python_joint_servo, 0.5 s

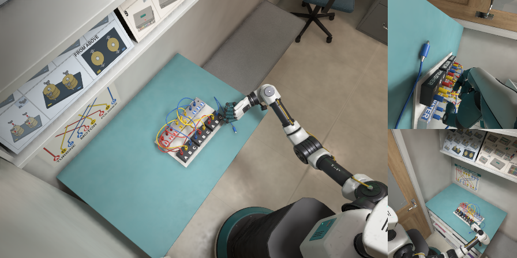R joints 46 20 65 81 -85 -139, 662 -211 82, 78 41 -47, -46 89 2, 15, tips 17 26 107, 17 69 108, 6 43 74, -10 41 64, -21 39 59. Torso joints 339. Base. Camera 371 376 1272, 25 -32 -91, -72 -69 5
arm.servo_j([0.801, 0.354, 1.134, 1.414, -1.491, -2.419])
arm.gripper.move(0.015)
arm.move_thumb(0.017, 0.026, 0.107)
arm.move_index(0.017, 0.069, 0.108)
arm.move_middle(0.006, 0.043, 0.074)
arm.move_ring(-0.010, 0.041, 0.064)
arm.move_little(-0.021, 0.039, 0.059)
torso.move(0.339)
base.move(0.000, 0.000, 0.000)

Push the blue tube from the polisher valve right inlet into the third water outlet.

arm.servo_j([0.774, 0.406, 1.203, 1.380, -1.542, -1.873])
arm.move_thumb(0.018, 0.026, 0.106)
arm.move_index(0.018, 0.068, 0.108)
arm.move_middle(0.006, 0.044, 0.075)
arm.move_ring(-0.010, 0.040, 0.066)
arm.move_little(-0.021, 0.039, 0.058)
